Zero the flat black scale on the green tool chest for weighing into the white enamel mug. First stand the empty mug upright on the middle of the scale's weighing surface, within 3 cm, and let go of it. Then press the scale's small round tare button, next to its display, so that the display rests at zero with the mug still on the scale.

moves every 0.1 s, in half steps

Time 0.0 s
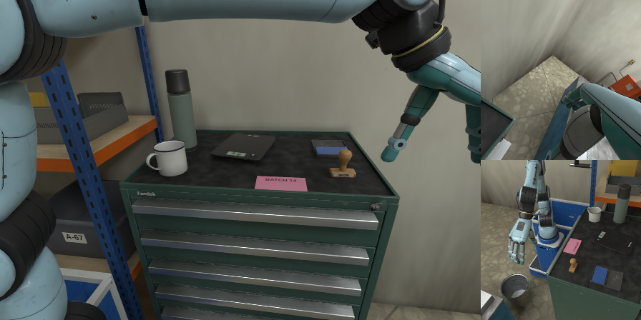C525 R576545342500600500599500485114t518487647i525624648m505625649r485625645l467623622e441494311

hold
R491498504500496500500
R476498512500492500500
R448498527500482500500
R419496542500470500500
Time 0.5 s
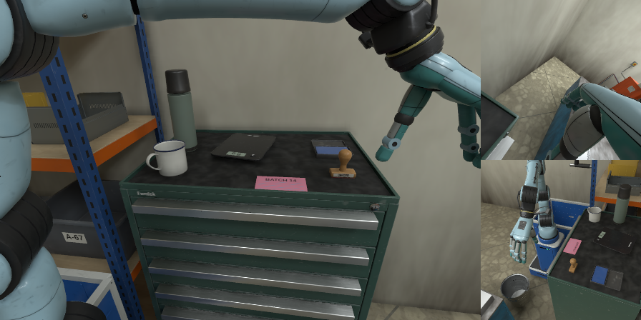C525 R573545344500600500599500489114t518487647i525624648m505625649r485625645l467623622e438493310

R394496554500460500500
R378496563500456500500
R372496567500454500500
R367496568501452502500
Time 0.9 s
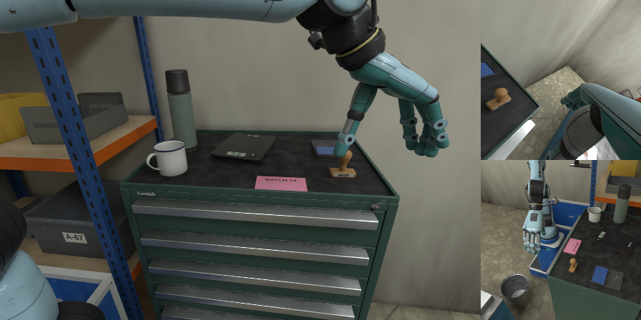C525 R555544353501600499599499512114t518487647i525624648m505625649r485625645l467623622e424492306

R367496568501450502500
R367496568501450502500
R367498568501450502500
R367498568502450503500
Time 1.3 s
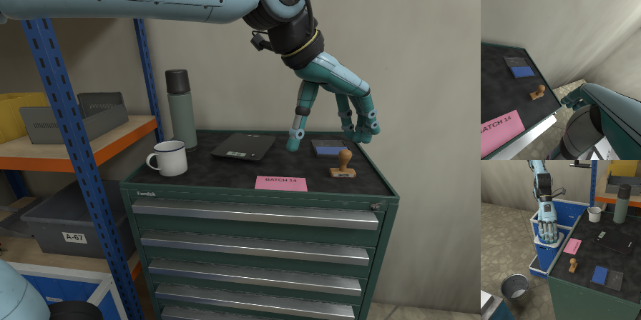C525 R534544364501600499592499538114t518487647i525624648m505625649r485625645l467623622e410493300

R367498568502450503500
R365500569502452503500
R365500569501452502500
R365502569501450502500
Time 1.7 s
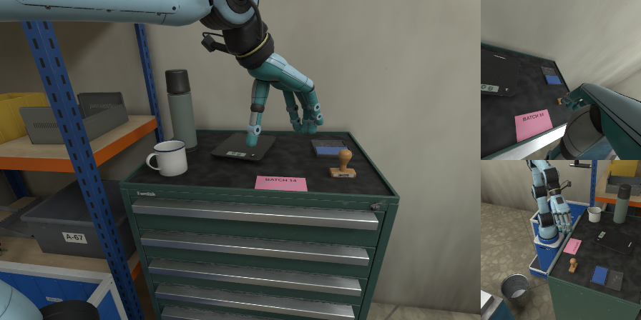C525 R513543374501600499579500561114t518487647i525624648m505625649r485625645l467623622e401494292

R367504568502450503500
R367504568502450503500
R367506568502450503500
R365508569502450503500
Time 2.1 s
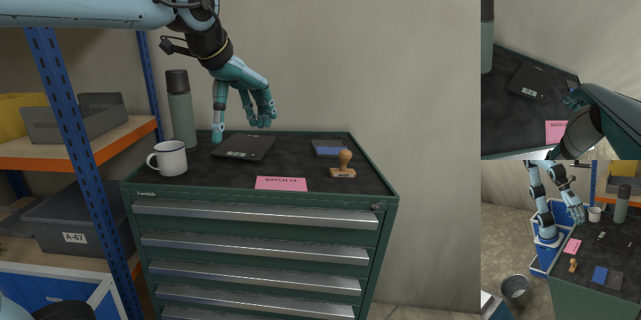C525 R492544385501600500560500580114t518487647i525624648m505625649r485625645l467623622e398496284

R365510569501450502500
R365512569500452503500
R368514570500452503500
R368516570501450504500
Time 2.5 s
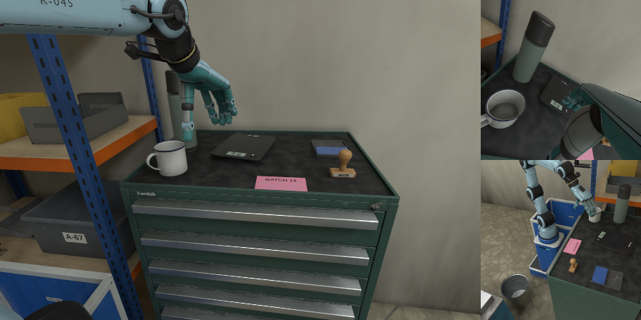C525 R471546396502600499536500593114t518487647i525624648m505625649r485625645l467623622e401497278

R370520569502450503500
R372522565502452503500
R388522556502458503500
R412518544502468503500
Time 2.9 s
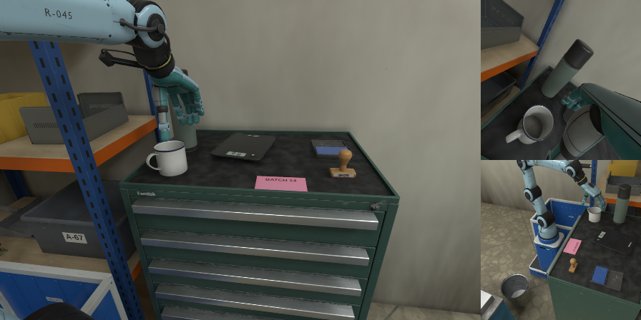C525 R451549406502600500511500599114t518487647i525624648m505625649r485625645l467623622e408496276

R443512530501480504500
hold
hold
R495502503501498502500
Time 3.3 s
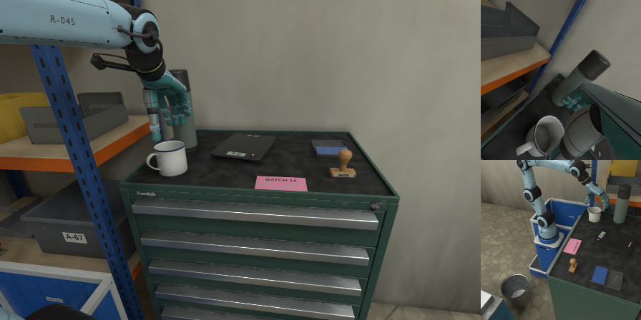C525 R444550410500600500502500600114t518487647i525624648m505625649r485625645l467623622e410496278

hold
hold
R500502500
R502516496t500503501i500496501m500496500r500496500l500497501
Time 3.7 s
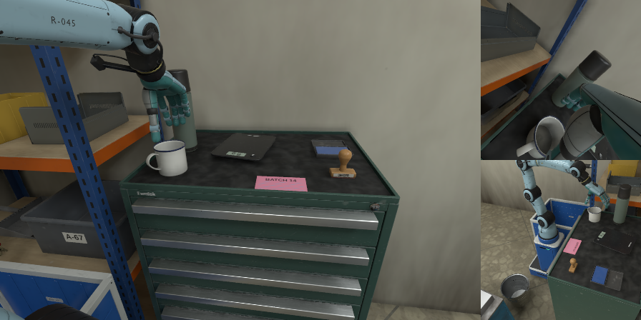C525 R444551410500600500502500600114t518487647i525624648m505625649r485625645l467623622e410496278

R504536495t500505501i500495501m500495500r500495500l500497502
R504566495i500496500m500495500r500495500
R502586496t500508502i500496501l500498501
R500586497t500501500i500500499r500499500l500502499
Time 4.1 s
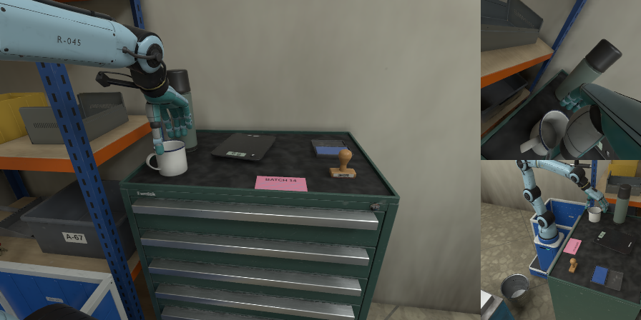C525 R445561410500600500502500600106t518495649i525618650m505619649r485619645l467619624e410497277

R500572497i500501500l500499500
R500546500
hold
Ri500499500
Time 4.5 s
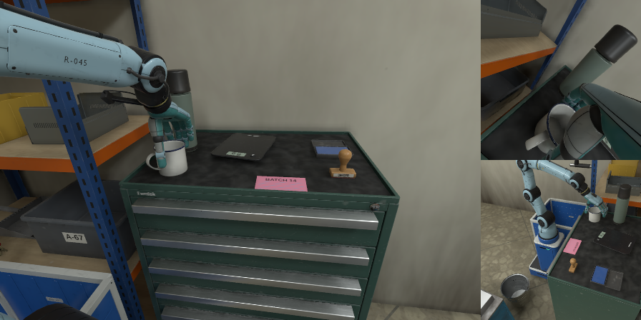C525 R445568409500600500502500600108t518493648i525619649m505619649r485619645l467618624e410497278

hold
hold
hold
Rt500503500i500497500m500496500r500497500l501484506
Rt500507500i500494500m500493500r500493500
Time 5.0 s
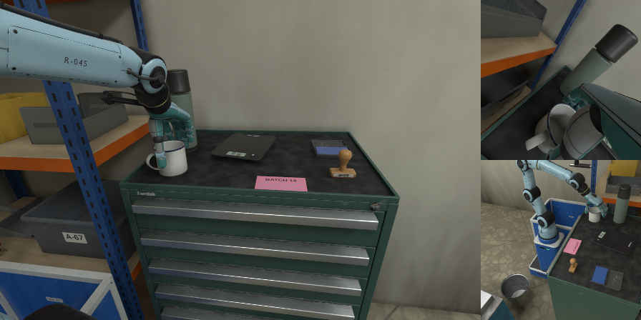C525 R445569409500600500502500600103t518495648i525616649m505616649r485617645l467609628e410497278

Rt500509500i500491500m500491500r500490500
Rt500510500i500490500m500490500r500490500
Rt500510500i500490500m500489500r500490500
Rt500501500i500500499m500499500r500495500l500503500
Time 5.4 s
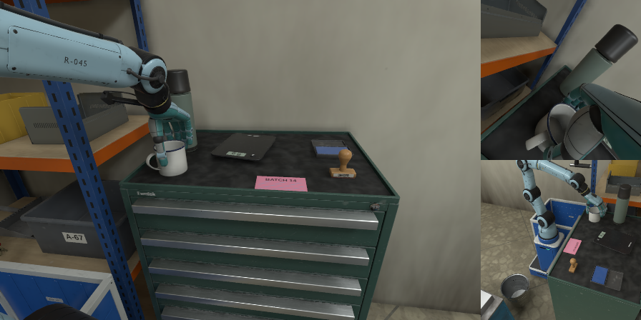C525 R445569409500600500502500600079t518507648i525603649m505604649r485604645l468603630e410497278

Rt500507500i500497500m500499500r500495500l500501500
Rt500514499i500493500m500496499l500499500
Rt501520499i500489501m500493500r500496500l500497500
Ri500490500
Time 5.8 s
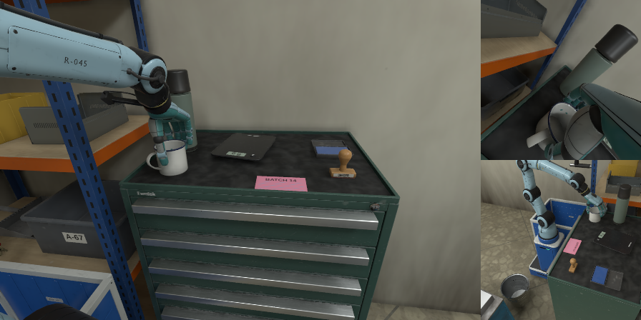C525 R445569409500600500502500600074t518511648i525603649m505604649r485600645l468602630e410497278

R500494500t500518499i500488500m500492500r500496500l500497500
R500482500
R503462500m500492499
R508440504
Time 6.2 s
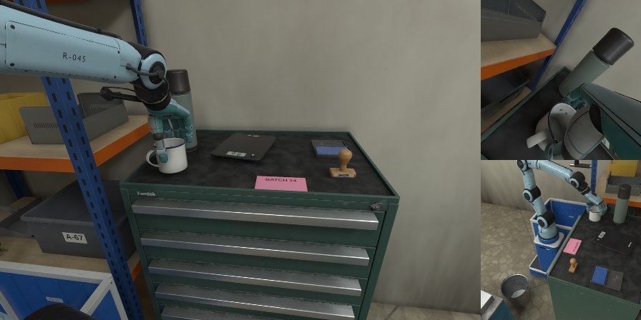C525 R445565410500600500502500600074t518511648i525602650m505604649r485597645l468599630e410497278

R513432508
R515442511
R515460511
hold
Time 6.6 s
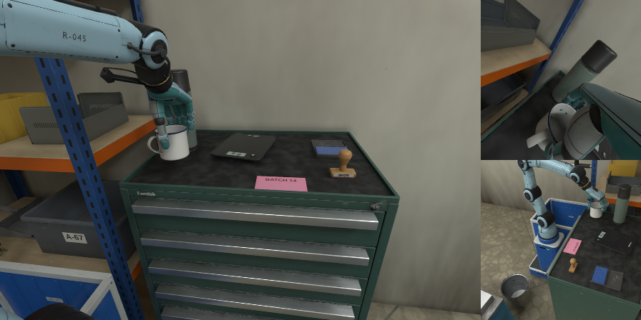C525 R447557411500600500502500600074t518511648i525602650m505604649r485597645l468599630e410496279

R505490504
hold
hold
hold
R513498505500502500500
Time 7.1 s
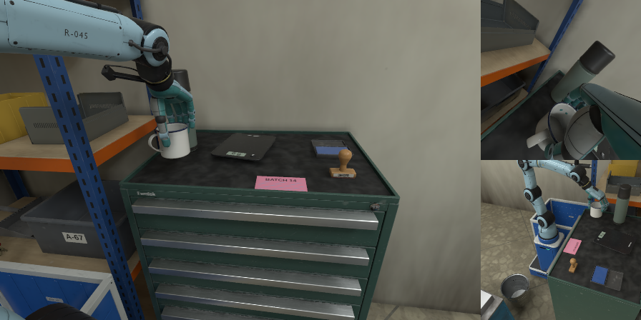C525 R447556411500600500502500600074t518511648i525602650m505604649r485597645l468599630e410496280

R529496514500506500500
R558492528500510500500
R583488539500514500500
R605488549500518500500
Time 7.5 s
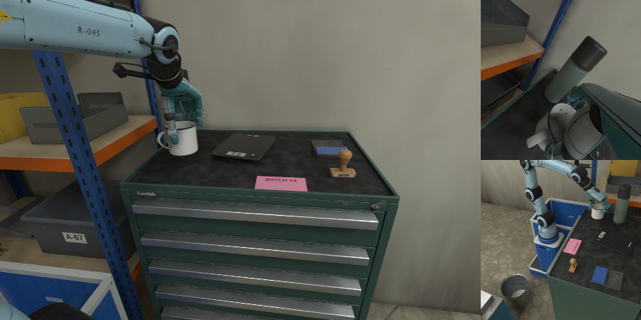C525 R455555415500600500506500600074t518511648i525602650m505604649r485597645l468599630e411495286

R616488558500520500500
R619490566499522498500
R618492571499522498500
R614494579500522497500
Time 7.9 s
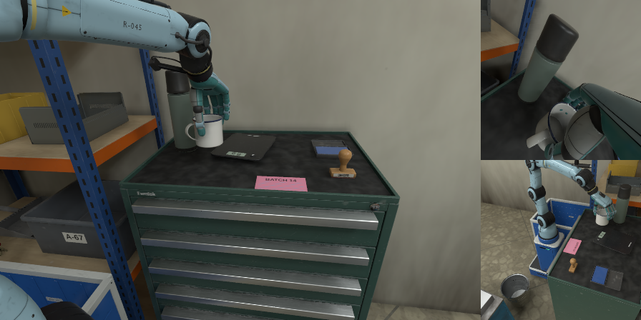C525 R473553425499600499517501598074t518511648i525602650m505604649r485597645l468599630e418493300

R608496588502522499500
R602500595500522497500t501518498i499489499
R596506599500522497500
R582524594500522497500
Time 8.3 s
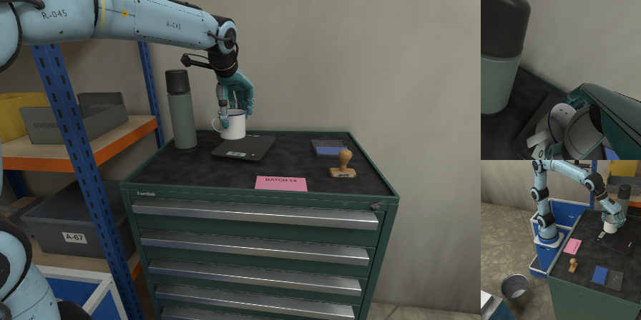C525 R490553439500600499529501596074t518511648i525602649m504603649r485597645l468599630e428493317

R569544581502520499500
R544552557502514499500
R524550532t501516499i499491500m501493499
R507538514502504499500t501515499m501494499
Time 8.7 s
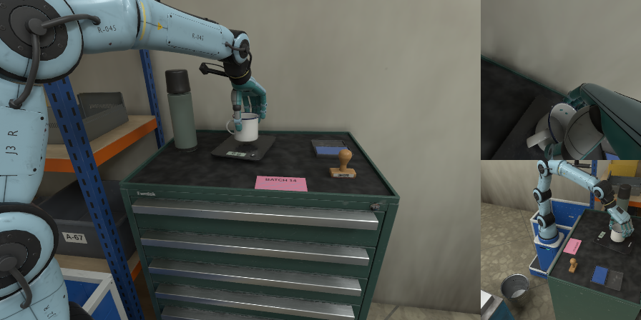C525 R499560450499600499537501593074t518511648i525602649m505603649r485597645l468599630e434496328

R502528506
R501518502
R500510500t500515499
hold
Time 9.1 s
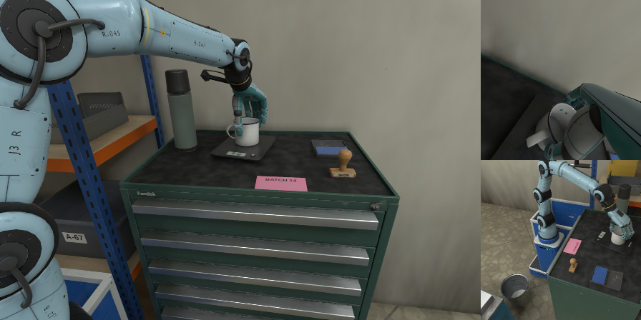C525 R499564450500600500538500592074t519511648i525602649m505603649r485597645l468599630e435496328

hold
Rt500512500i500493500m500495500
Rt500504500i500498500m500498500
Rt500499500i500501500m500501500
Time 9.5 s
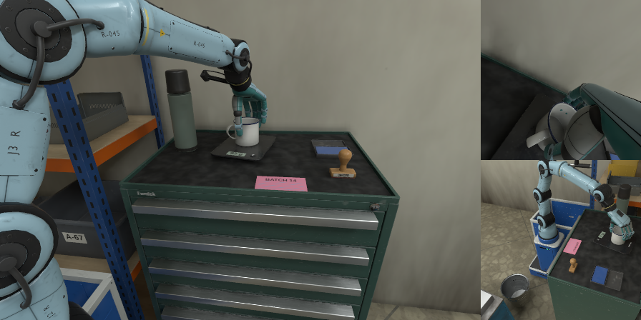C525 R499564450500600500538500592075t519510648i525602649m505604649r485597645l468599630e435496328

Rr500501500l500501500
Ri500501500m500501500r500502500l500502500
Rt500499500i500501500m500501500l500502500
Rt500497500i500503500m500503500r500504500l500503500
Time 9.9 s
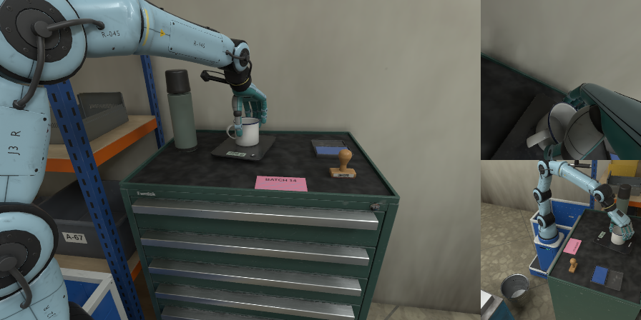C525 R499564450500600500538500592078t519509648i525604649m505605649r485598645l467601630e435496328

Rt500492500i500506500m500506500r500509500l501505499
Rt500490500i500509500m500509500r500514500l500509498
Rt499489500i500510500m500510500r500514500l500510497
Rt499490500i500510500m500511500r500512500l499511496
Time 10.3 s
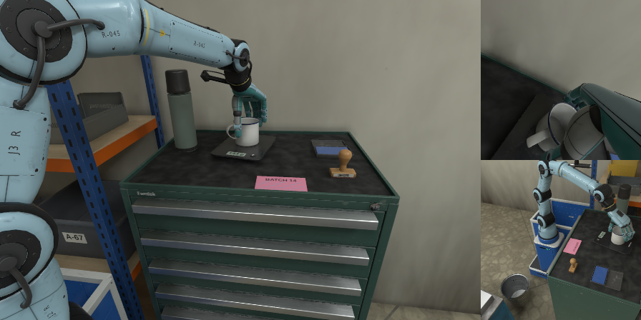C525 R499564450500600500538500592099t518498648i525614649m505615649r485613645l467611628e435496328

Ri500506500m500506500r500508500l499508496
Ri500502500m500502500
Rm500499500
R500498500
R500486500
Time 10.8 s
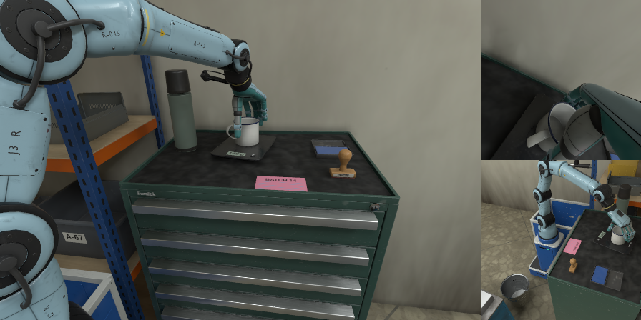C525 R499564450500600500538500592111t518491648i525620649m505620649r485620645l467615626e435496328

R500470500
R500440500
R499414496
R503402476
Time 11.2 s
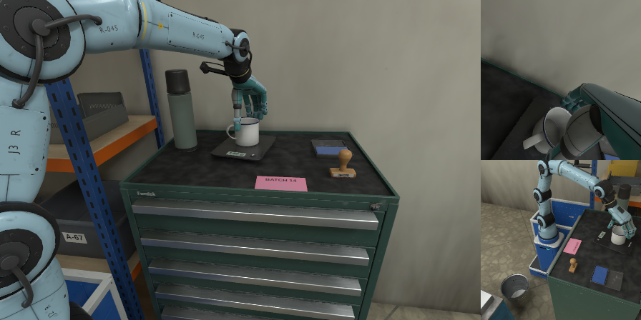C525 R499557450500600500538500592111t518491648i525620649m505620649r485621645l467615626e435496328

R507410451
R514444419500502500500
R520480396
R523504382
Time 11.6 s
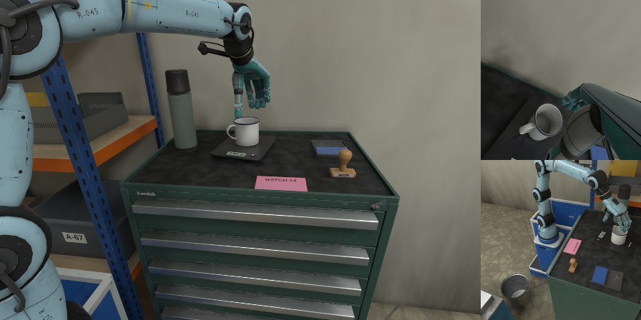C525 R501546440500600500539500592111t518491648i525620649m505620649r485621645l467615626e431494321

R522514385500502500500
R517514403
R511512429
R507508458
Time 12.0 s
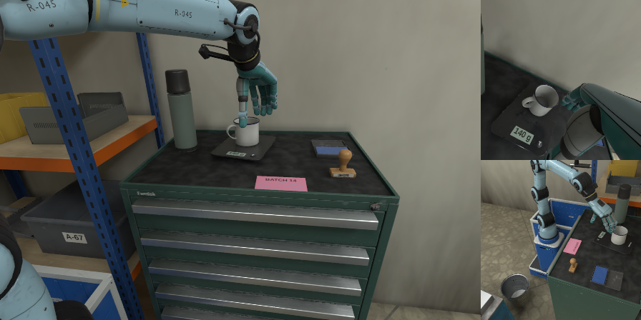C525 R504548424500600501539499592111t518491648i525620649m505620649r485621645l467615626e425493311

hold
hold
hold
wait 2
Rt506503501i500503499m500501500
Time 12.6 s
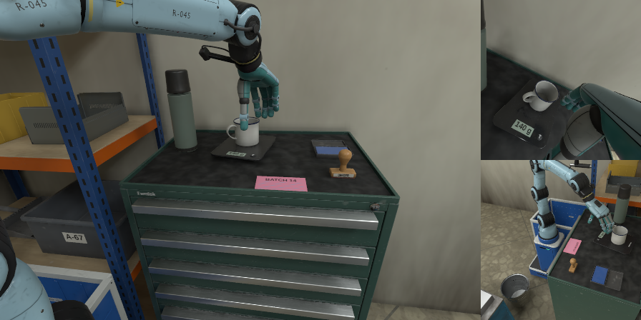C525 R505549421500600500539500592111t518491648i525620649m505620649r485621645l467615626e425493310

Rt540527500i502516493m500510499r500504499l499505498
Rt566561485i503530485m500529495r498514496l497507496
Rt560590461i505538476m501547484r496537484l492516490
Rt516597445i505532475m501542480r495538481l489522484
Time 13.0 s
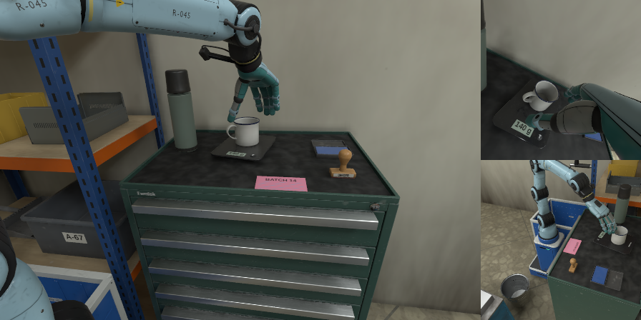C525 R505549421500600500540500592083t587551633i528651634m505652643r483640639l464621623e425493310

Rt483570457m501525484r497526483l488525478
Rt476536478i501508491m500514487r498512490
Rt487510496i499498502m500506494l496508491
Rt496493507i492473523m499479515r500492507l499502497
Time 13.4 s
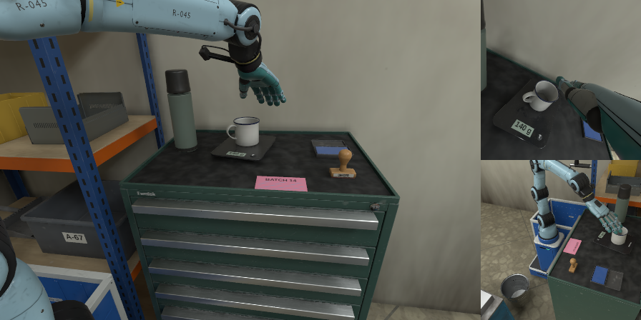C525 R505549421500600500539500592037t571620591i531669618m505680624r480668621l453643605e425493310

Rt492475514i488435535m499420524r502444523l502476515
Rt480459512i491406526m501383487r506395499l512428513
Rt466450500i497419507m503406444r508400452l519409477
Rt466457492i501453496r507445441l514437451
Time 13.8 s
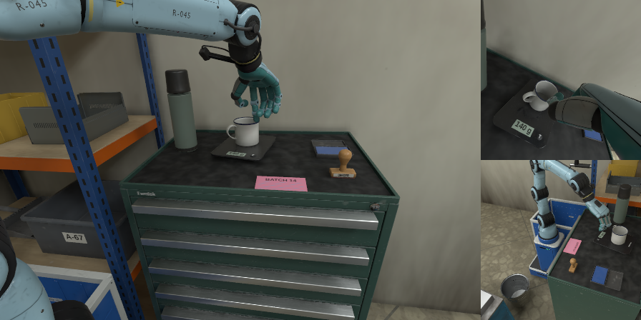C525 R505549421500600500540500592000t548580605i519574652m506559616r486560619l463567615e425493310

Rt480475492l510480459
Rt490489495m500499494r500498491l503498485
Rt497498498m500500498r500500493l501500494
R500506500t498499499i500498499l501500496
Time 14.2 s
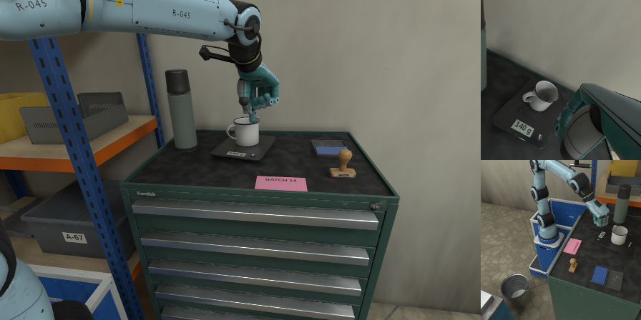C525 R505549421500600500539500592000t527554597i520558648m507552589r488547582l473546574e425493310

R500518500t498499498i500499500
R500542500t498499498
R500572500
R500596500
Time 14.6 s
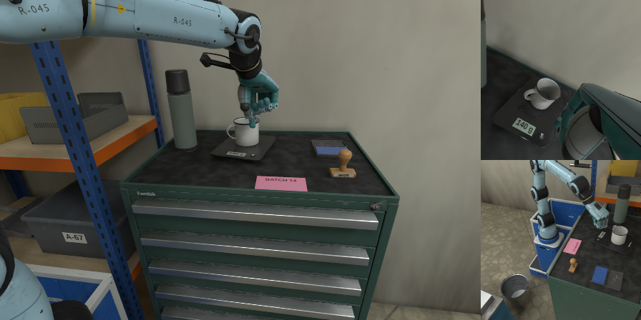C525 R505554421500600500539500592000t525553596i520557648m507552589r488548579l474546571e425493310

R499608498
R499600498
R499578498
R500554500
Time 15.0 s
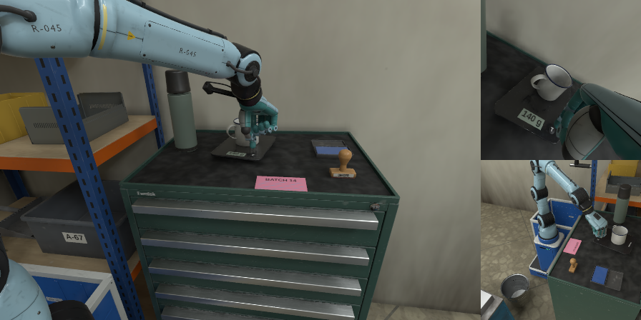C525 R505570421500600500539500592000t525553596i520557648m507552589r488548579l474546571e426494311

R500536500
R500524500
hold
hold
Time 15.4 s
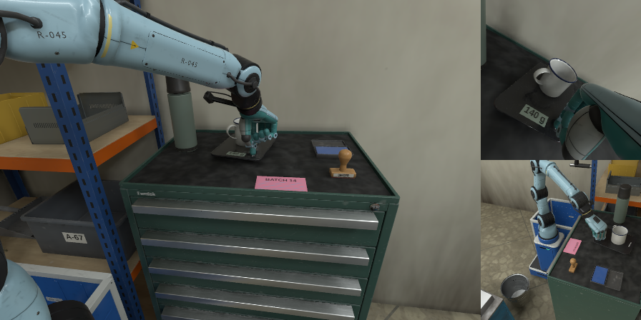C525 R505574421500600500539500592000t525553596i521556648m507552589r488548579l474546571e426494312

hold
R499492498
R498472497
R496436491
R492402481
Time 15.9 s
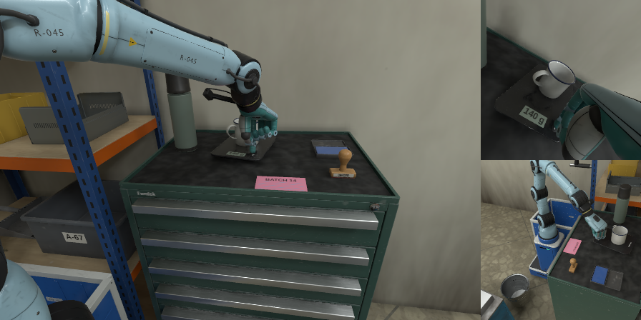C525 R505571421500600500540500592000t525553596i520557648m507552589r488548579l474546571e426494311

R484384463
R476380444
R468386430
R466394424
